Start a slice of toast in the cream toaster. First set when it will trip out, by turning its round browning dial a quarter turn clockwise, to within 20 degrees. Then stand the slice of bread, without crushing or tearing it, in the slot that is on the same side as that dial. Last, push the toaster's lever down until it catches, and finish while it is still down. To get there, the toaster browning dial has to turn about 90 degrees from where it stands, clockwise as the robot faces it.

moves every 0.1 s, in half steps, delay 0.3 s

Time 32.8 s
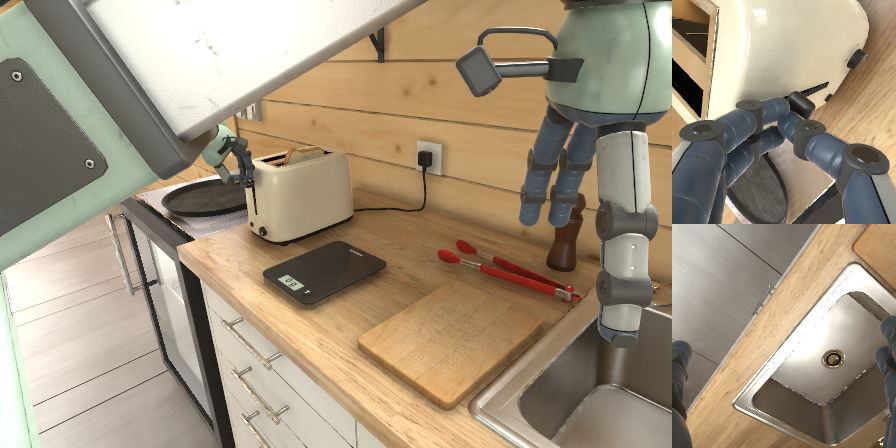C523 R540534313500600500518500598126t500425646i512574647m488574647e518483311 L444569486529579554463561430000t500504645i512495647m488494646e411523433

L500552500
L500552500t500498499i500503499m500501499
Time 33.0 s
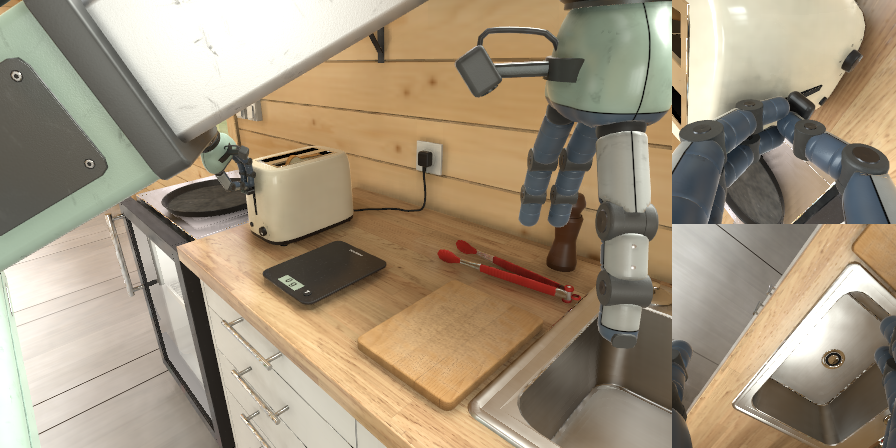C523 R540534313500600500518500598126t500425646i512574647m488574647e518483311 L444574486529579554463561430000t500504645i512495647m488493646e411526433

L500550500
L500540500
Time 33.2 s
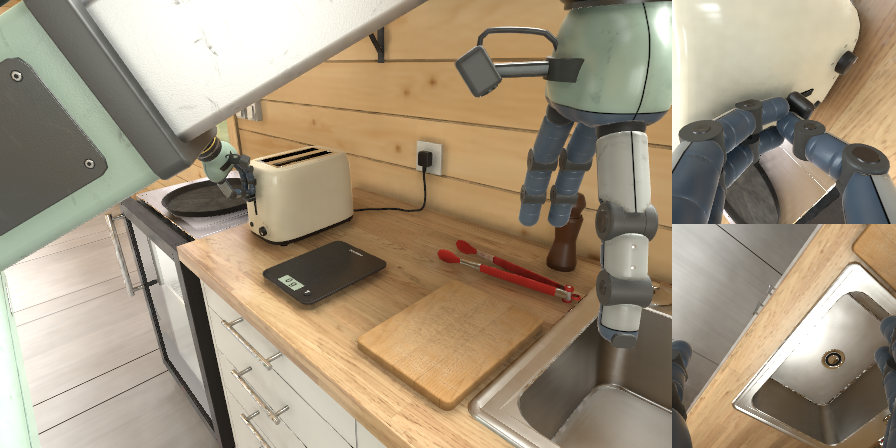C523 R540534313500600500518500598126t500425646i512574647m488574647e518483311 L444578486529579554463562431000t500504645i512495647m488493646e411530433

L500526502
Li500503499
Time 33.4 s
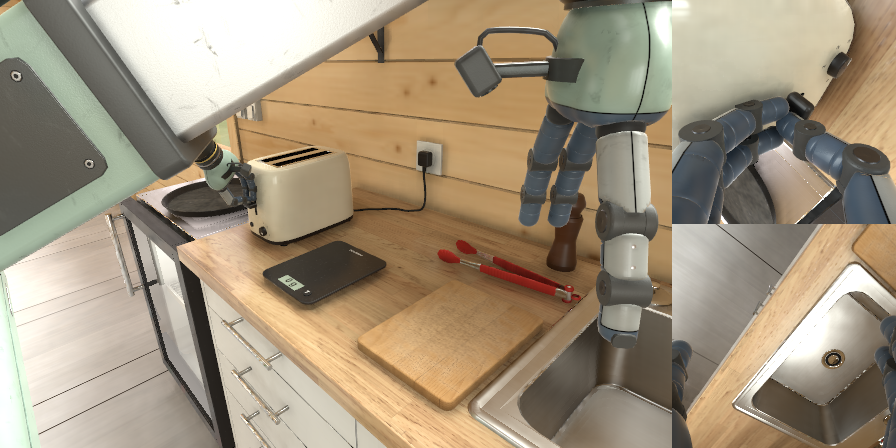C523 R540534313500600500518500598126t500425646i512574647m488574647e518483311 L444583486529579554463562430000t500503645i512495647m488493646e411533433

L498506502t500494497i500507497m500505498
Lt500490495i500511495m500509497
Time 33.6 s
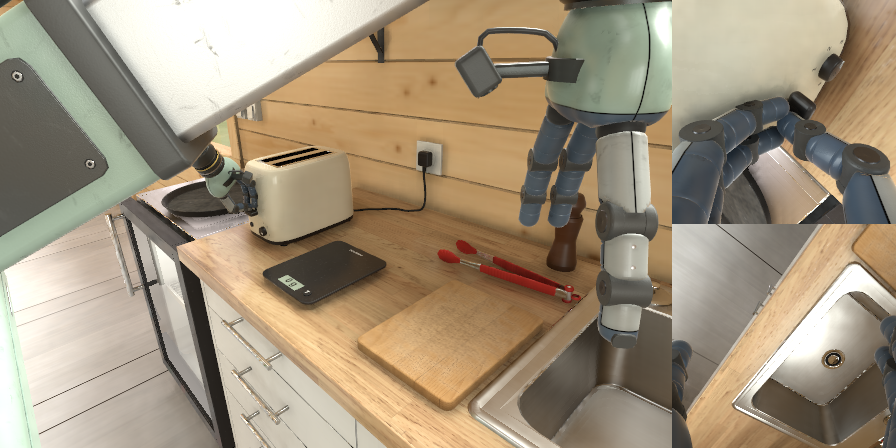C523 R540534313500600500518500598126t500425646i512574647m488574647e518483311 L444586486529579554463561430000t500504645i512495647m488493646e411536433

Lt500497499i500506498m500504499
Lt500501501i500503499m500501500
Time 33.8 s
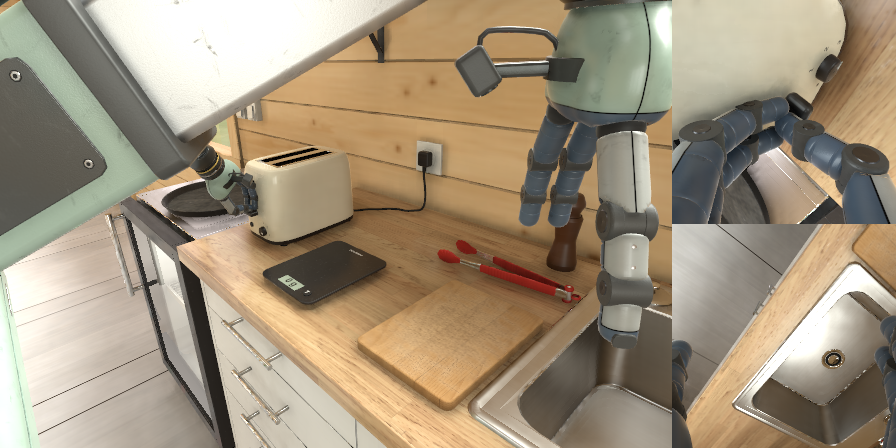C523 R540534313500600500518500598126t500425646i512574647m488574647e518483311 L444587486529579554463562431000t500502644i512495647m488493646e411537433

hold
Li500502499m500501500
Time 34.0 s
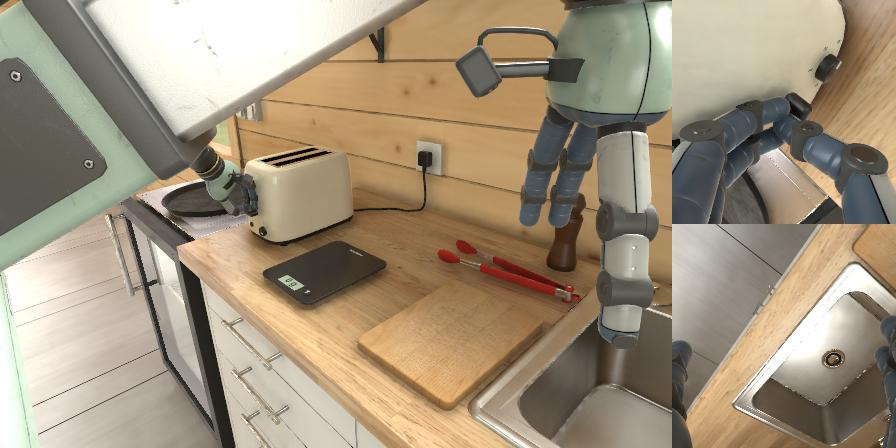C523 R540534313500600500518500598126t500425646i512574647m488574647e518483311 L444587486529579554463562431000t500501644i512495647m488494646e411538433

L500498500t500502501m500501500
L496482499t500502500
L491460495
L481430487496498503500i500503499
L470410479493498505500m500501499
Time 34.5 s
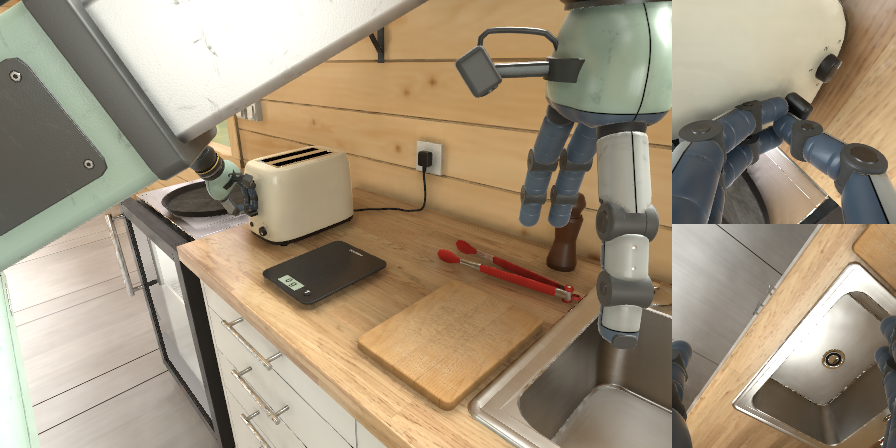C523 R540534313500600500518500598126t500425646i512574647m488574647e518483311 L444587486529579554463562431000t500501644i512494647m488493647e411538433

L460398468489498508500t500506501i500495500m500494500
L455398463488498510500t500520502i500481501m500482501
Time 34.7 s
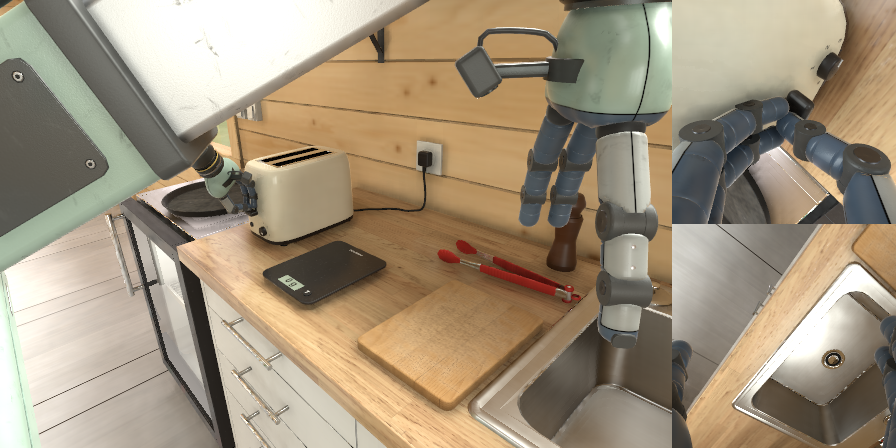C523 R540534313500600500518500598126t500425646i512574647m488574647e518483311 L444585485529579554463561430000t500504644i512495647m488494646e410536433

L460416466487500508500t500523501i500476500m500475501
L471442475491500508500t500523500i500477500m500479500
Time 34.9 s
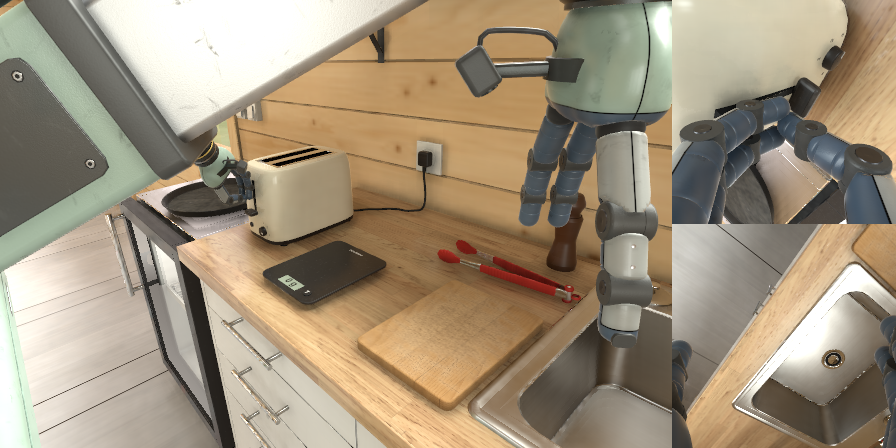C523 R540534313500600500518500598126t500425646i512574647m488574647e518483311 L441577484528580553462560429000t500504644i512496647m488494646e409530432

L483468487
L495486495498500502500
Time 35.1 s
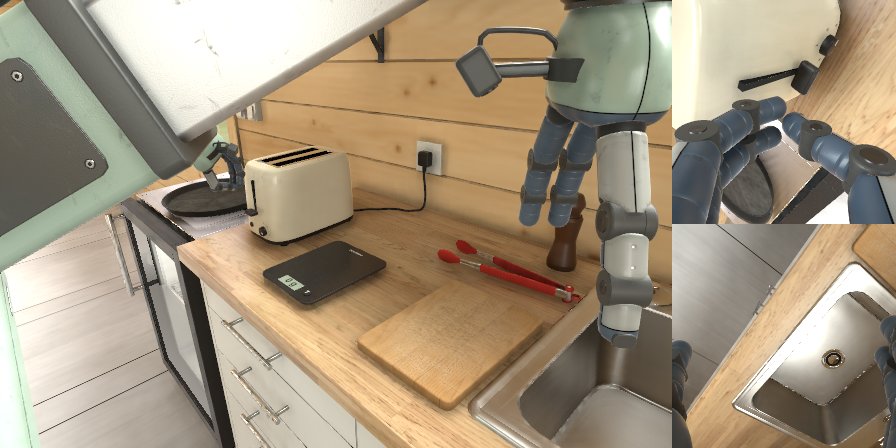C523 R540534313500600500518500598126t500425646i512574647m488574647e518483311 L437569481525583550461556427005t500511646i512490647m488488646e407522430

hold
hold
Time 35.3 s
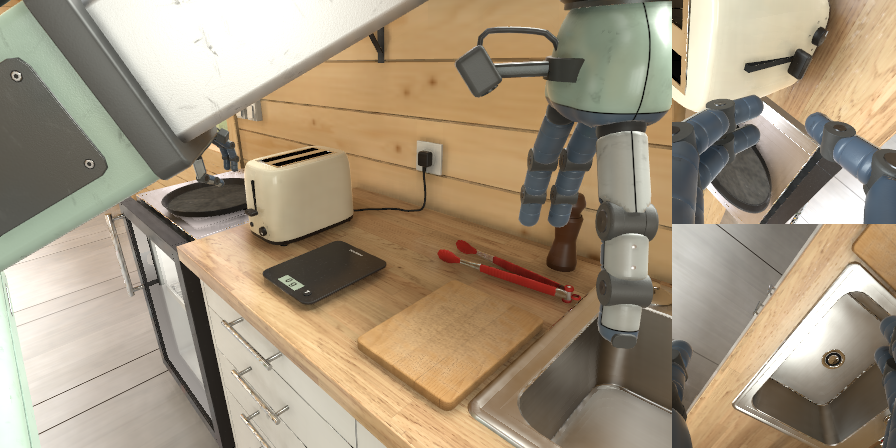C523 R540534313500600500518500598126t500425646i512574647m488574647e518483311 L434563478524585547460553425036t500527646i512474647m488472647e405516429

hold
hold
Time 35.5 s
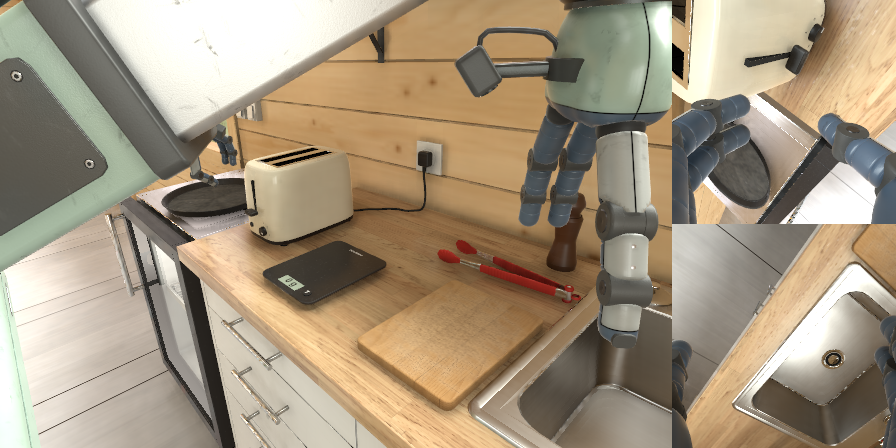C523 R540534313500600500518500598126t500425646i512574647m488574647e518483311 L433561477523585547459552425049t500534646i512468647m488468646e405515429

hold
hold
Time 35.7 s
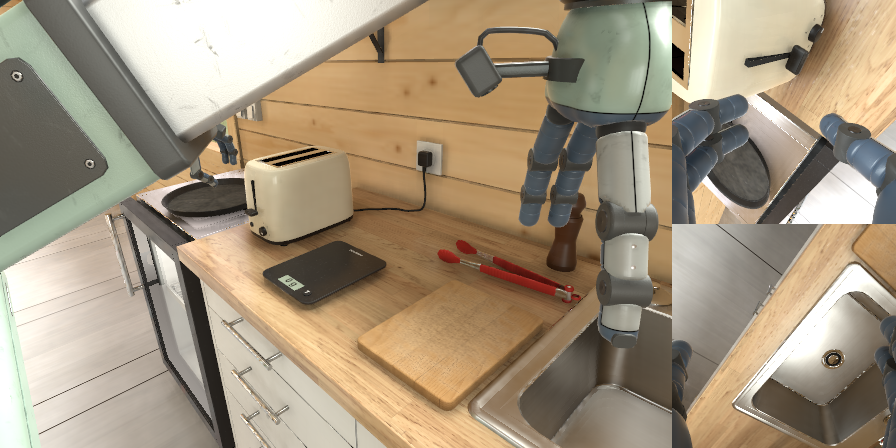C523 R540534313500600500518500598126t500425646i512574647m488574647e518483311 L434561477523585547460552425050t500534646i512467647m488467646e405515429

hold
hold
